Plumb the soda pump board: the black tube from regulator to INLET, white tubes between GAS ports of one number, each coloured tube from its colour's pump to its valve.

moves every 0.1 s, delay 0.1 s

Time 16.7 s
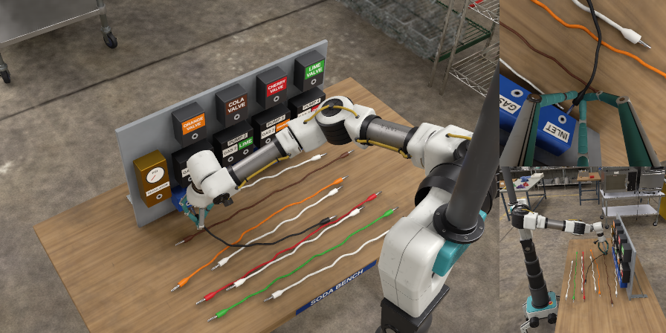C546 R456857535485597517423500436007t500482699i506504697m495503697e552753529

R497492506497500497500
R495492508
R494494506
R495497505
R496498505t500530488
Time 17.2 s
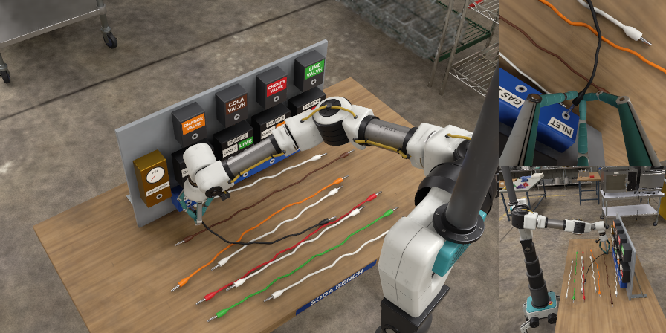C546 R455856537488598515423500436007t500482699i506504697m495503697e550752528

R497498505
R497498504
R498495502501500501500
R499493500502500502500
R500490499503500503500
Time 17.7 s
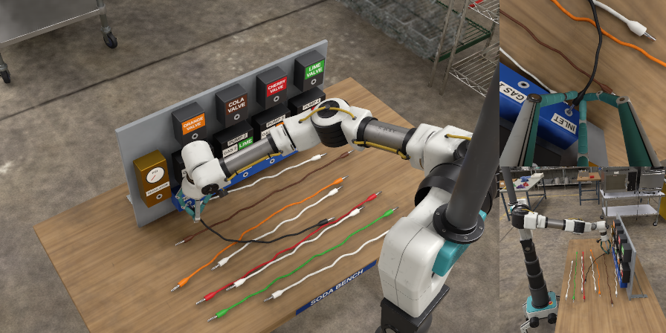C546 R453855539488598515423500436007t500482699i506504697m495503697e549753526

R500490500504500503500
R500491500
Rm504482495
hold
hold
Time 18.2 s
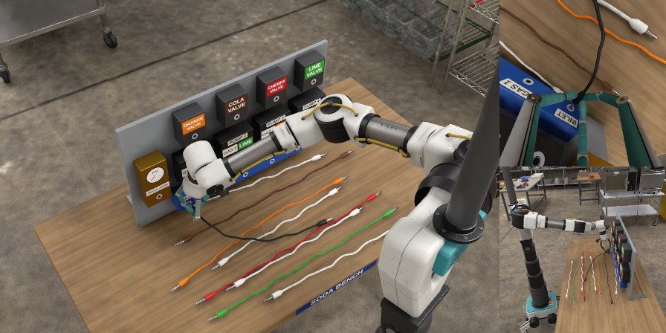C546 R453853540485597518423500436008t500482699i506504697m495503697e551751529

hold
R499499499t500542479i485476489m511479491
R499501500t500552471i472470479m524472482
R498501502t500550472i470468477m526471480
R497500503t500544477i471466476m526469480e496499496
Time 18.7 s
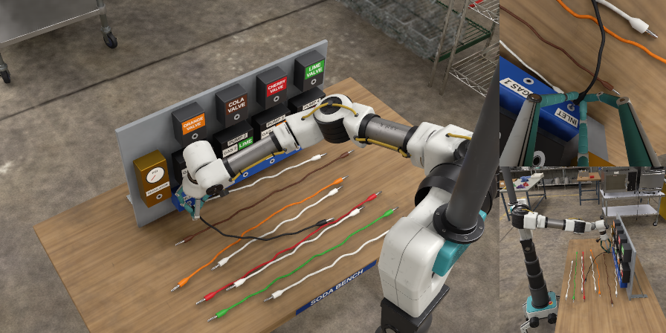C546 R453853540485597518423500436007t500485697i504505697m495504697e551751529

R496499505i471465477m525469481
R495498507
R494498509i472465477m523470482
R494498510
R496499506
